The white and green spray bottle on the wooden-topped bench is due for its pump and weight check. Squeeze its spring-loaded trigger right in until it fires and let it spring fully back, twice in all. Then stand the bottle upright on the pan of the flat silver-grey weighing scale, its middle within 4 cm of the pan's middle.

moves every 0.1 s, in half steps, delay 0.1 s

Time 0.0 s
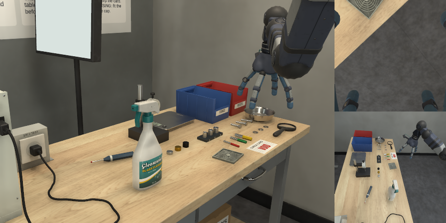C518 R582575512499600508577506437150t500414647i586500647m500586647r414500647e573533444

hold
Ri503500499r497500499
Ri511500495r489500495
Ri517500491r483500491
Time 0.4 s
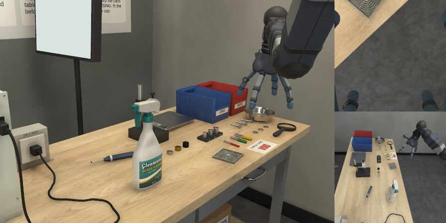C518 R582575512499600508577506437150t500414647i587500646m500586647r413500646e573533444

Ri519500489r481500489
Ri514500491r486500491
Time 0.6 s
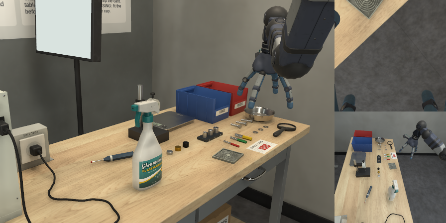C518 R582575512499600508577506437150t500414647i597500641m500586647r403500641e573533444

Ri512500491r488500491
Ri509500493r491500493
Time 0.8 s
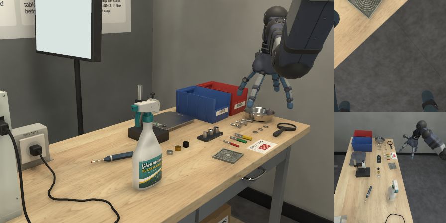C518 R582575512499600508577506437150t500414647i606500636m500586647r394500636e573533444

hold
Ri504500497r496500497
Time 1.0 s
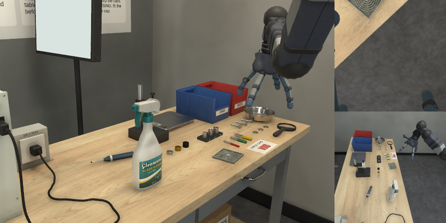C518 R582575512499600508577506437150t500414647i612500631m500586647r388500631e573533444

R495500498510484497500t500504500m500496500
R488500495523458493500t500507500m500493500
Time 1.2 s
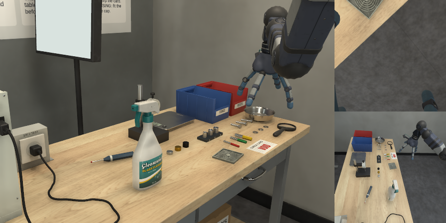C518 R582574512499600509578506438150t500414647i614500629m500586647r386500629e573533444

R482502491529438487500t500510500m500490500
R481500494529432483500t500511500m500490500
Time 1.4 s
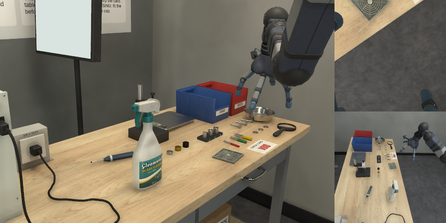C518 R580575511500598519589508454145t500419647i615500629m500580647r385500629e572536439

R479500495528430479500t500509500m500490500
R478502493524430477500t500507500m500489500
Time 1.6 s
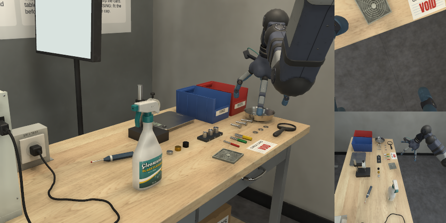C518 R578574511501596529598505479132t500426647i615500629m500574647r385500629e571540433

R478502493522430473500t500505500m500489500
R479500495520432469500t500505500m500489500
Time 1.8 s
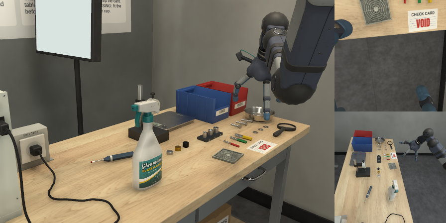C518 R576574511501593538600497505121t500431647i615500629m500568647r385500629e570544428

R479500495520432468500t500506500m500496500
R479502495517432467500t500507500m500496500
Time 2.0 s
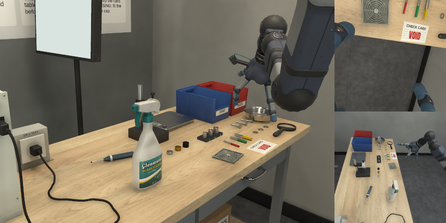C518 R573574510501589545594484530112t500434647i615500629m500561647r385500629e568546423

R477502494516434465500m500500499
R477500494516436461500i498500502m500487499r502500502
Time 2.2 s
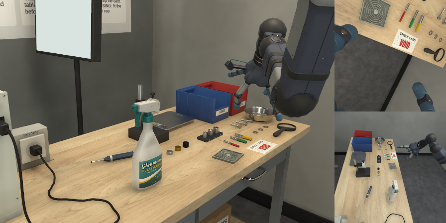C518 R571574510500587550581471551107t500438647i615500629m500560647r385500629e567548419

R478500493517436458500t500497500i500500499m500499500r500500499
R479502495517436458500t500500499m500499500
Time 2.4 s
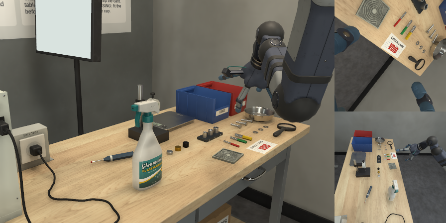C518 R569574509501583555562456566100t500440647i614500630m500555646r386500630e567549415

R479502495511448465500m500501500
R485500497508464476500t500504500i504500497m500502500r496500497
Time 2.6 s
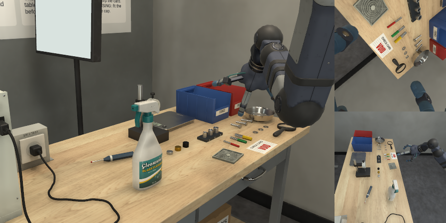C518 R567574509500580560538444574103t500438647i612500632m500557647r388500632e567550410

R489498501507476483500i504500496r496500496e492502488
R490500498505478484500e487502491
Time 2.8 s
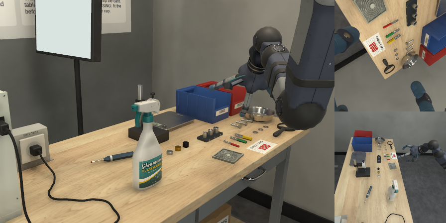C518 R565574509499578562524440576100t500440646i613500631m500557647r387500631e567551408

R491502496505480484500t500501500i501500499r499500499e487502491
R494502496506478481500
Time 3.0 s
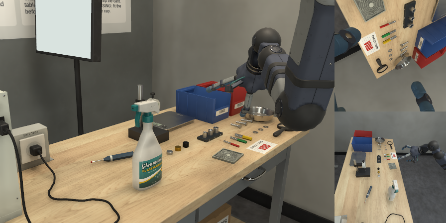C518 R564574509499577563514437577100t500442647i615500629m500558647r385500629e566551407

R487502497509464469500
R487502497511450456500
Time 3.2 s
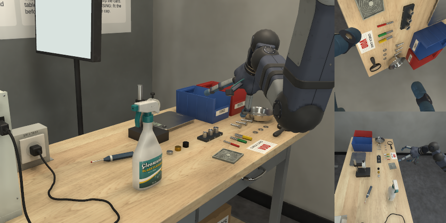C518 R563574508499576565502435576100t500442647i615500629m500558647r385500629e565551406

R479502495513444451500
R481500494514444448500
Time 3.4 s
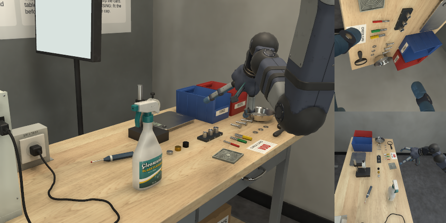C518 R561574508498573568475434571100t500442647i615500629m500558647r385500629e565552404

R479500495513446446500
R480500497514448444500
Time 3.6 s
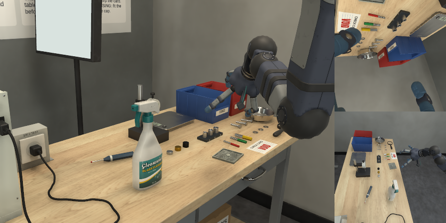C518 R559574507498570572449438559100t500442647i615500629m500558647r385500629e565552401

R482502496514448444500
R484502495513450442500
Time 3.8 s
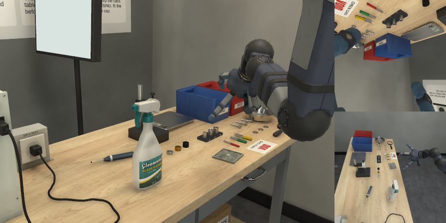C518 R557574507498567575427448544100t500442647i615500629m500558647r385500629e565553398

R485500497513452442500
R483500497512452440500
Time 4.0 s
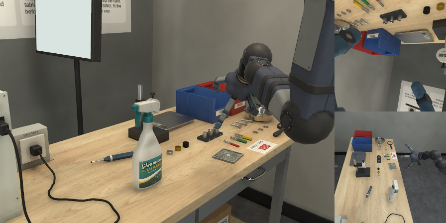C518 R555574507498563577411464527100t500442647i615500629m500558647r385500629e565553396

R487500496512452440500
R487502496513454437500
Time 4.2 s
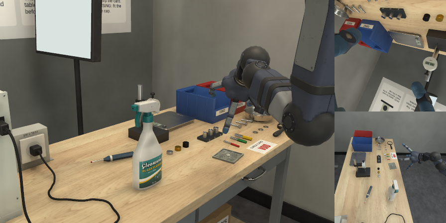C518 R554574507498560580402485509100t500442647i615500629m500558647r385500629e565553394

R487502497513456437500
R487500497510460441500
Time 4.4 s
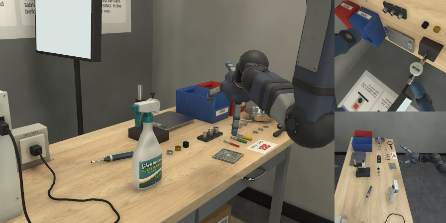C518 R552574506498557582401508492100t500442647i615500629m500558647r385500629e566553392

R495500498508476462500
R497500499
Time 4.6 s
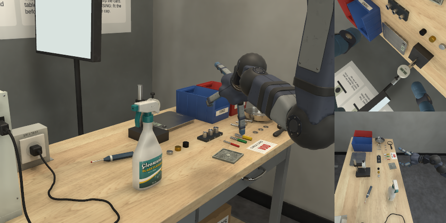C518 R551574506498555584406528479100t500442647i615500629m500558647r385500629e566553390

hold
hold
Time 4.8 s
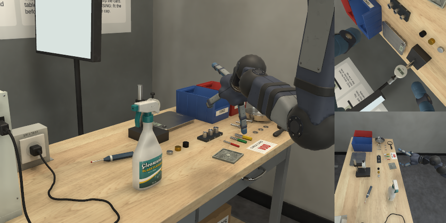C518 R551574506498554584407530479100t500442647i615500629m500558647r385500629e566553390

B499500503
B496501512
B492501526
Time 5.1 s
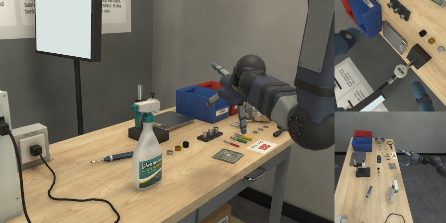C518 R550574506497554584407530478100t500442647i615500629m500558647r385500629e566553390

B487502539
B483502551
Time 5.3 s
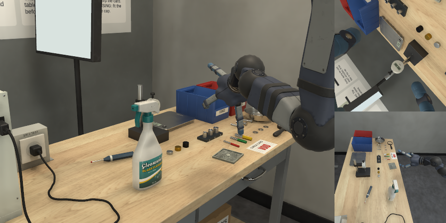C518 R546574503494554584408530474100t500442647i615500629m500558647r385500629e567553389

B480502561
B478502569
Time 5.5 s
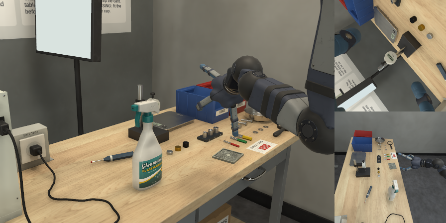C518 R540574498487554583411530467100t500442647i615500629m500558647r385500629e569553386

B476503574
B475503576
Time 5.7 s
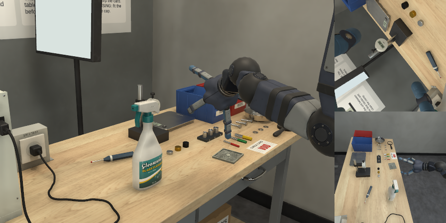C518 R531574491478554582415530457100t500442647i615500629m500558647r385500629e573553383

B475503576
B476502573
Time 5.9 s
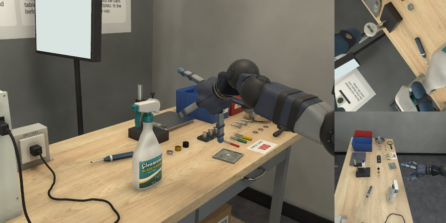C518 R523574482469554578420530448100t500442647i615500629m500558647r385500629e577553379

B478502568
B480502560
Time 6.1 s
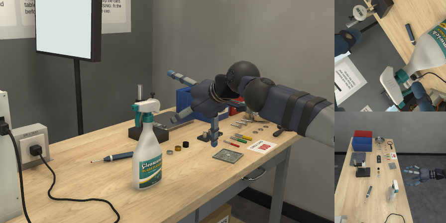C518 R517574473461554575426530440100t500442647i615500629m500558647r385500629e581553376

B484502550
B488502538
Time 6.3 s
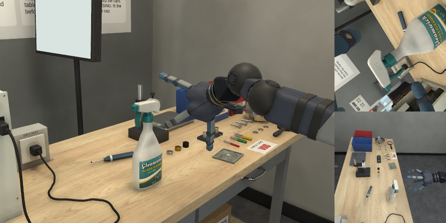C518 R512574465454554571432530433100t500442647i615500629m500558647r385500629e585553374

B492501525
B496500512
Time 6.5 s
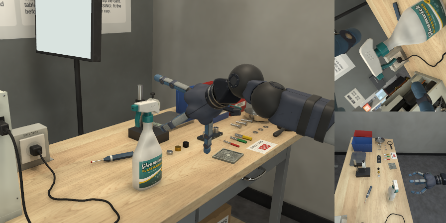C518 R510574460451554569435530430100t500442647i615500629m500558647r385500629e588553373

hold
hold
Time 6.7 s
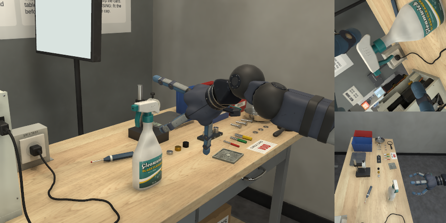C518 R509574459450554568436530429100t500442647i615500629m500558647r385500629e589553373

hold
hold
R473514527
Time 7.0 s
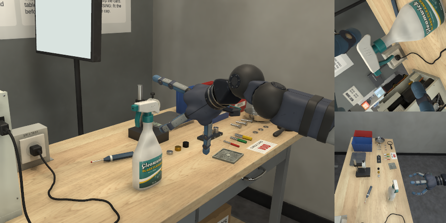C518 R509574459450554568436530429100t500442647i615500629m500558647r385500629e589553373

R448528553
R436526564
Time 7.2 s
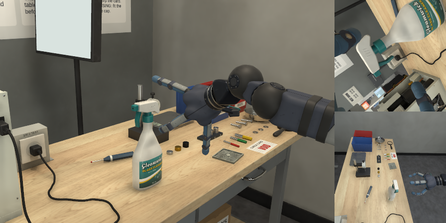C518 R508576461450554568436530429100t500442647i615500629m500558647r385500629e587553374

R443524556
R447514549500502500500
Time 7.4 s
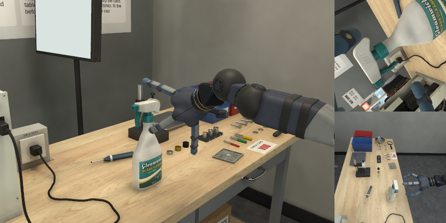C518 R501578468450554568436530429100t500442647i615500629m500558647r385500629e580552380

R454506541
R463502532
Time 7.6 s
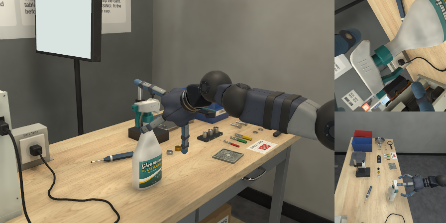C518 R495580474450554568436530430100t500442647i615500629m500558647r385500629e574551385

R472502525
R485500514
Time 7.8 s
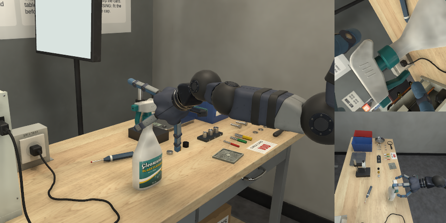C518 R491580477451554568435530430100t500442647i615500629m500558647r385500629e570549388

hold
R500500500
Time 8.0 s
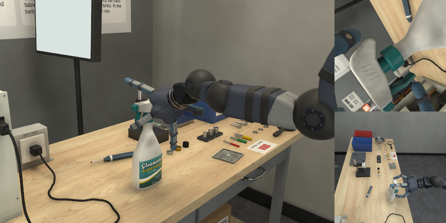C518 R489580479450553568435530430100t500442647i615500629m500558647r385500629e568548390

hold
Rt500501500m500498500
R501500502499498498500t500504500m500495500
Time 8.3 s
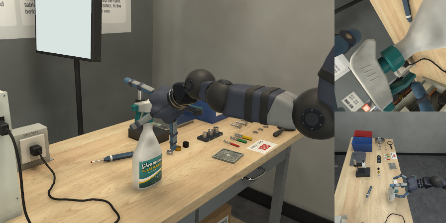C518 R489580479450554568435530430100t500442647i615500629m500558647r385500629e568548390

R501498502501498497500t500508500m500491500
R502498504t500510500m500489500
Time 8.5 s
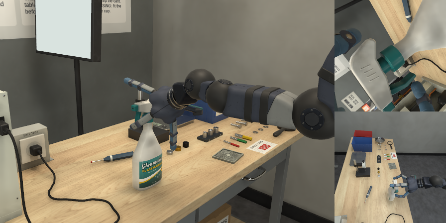C518 R489581479450554568436530429098t500443647i615500629m500556647r385500629e568548390

R504500503504500498500t500511500m500488500
R504502504504500496500t500504500m500496500
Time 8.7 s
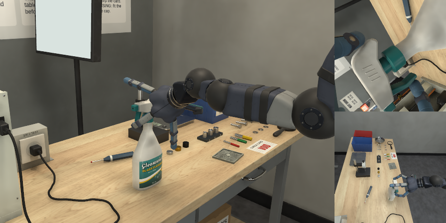C518 R489580480450554568436531429086t500449647i615500629m500551647r385500629e568548391

R504502504504500496500t500509498i497500502m501483497r503500502
R504502504t500519495i494500505m502467491r506500505
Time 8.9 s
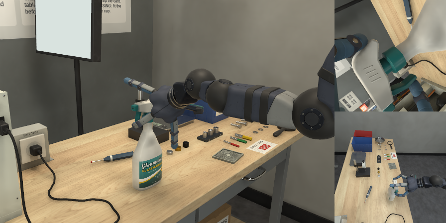C518 R489580480451553569437533430084t500451647i615500629m499551647r385500629e568548390

Rt500527491i494500505m503457484r506500505
R501500502502500499500i494500505m501461486r506500505
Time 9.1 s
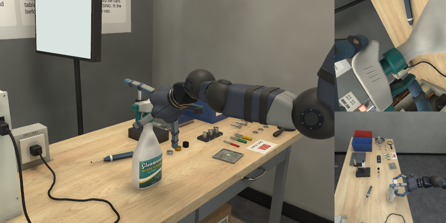C518 R490580480452553569437534430078t500453646i612500631m499547646r388500631e568548390

Rt500529490i494500505m497463485r506500505
Rt500529491i493500505m496463486r507500505
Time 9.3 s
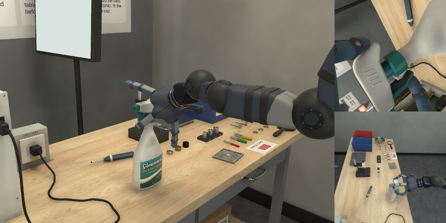C518 R490581481452553570437535430070t500456645i609500634m503541645r391500634e568548390

Rt500528491i493500504r507500504
Rt500521494i496500503m497471490r504500503
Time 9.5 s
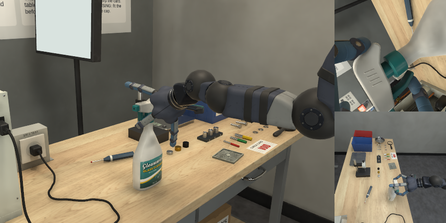C518 R490581481452553570437535430069t500457645i605500637m502542645r395500637e568548390

R498500496498500501500t500507499i502500499m499489498r498500499
R496500496496500502500t500499500i505500497m501499500r495500497
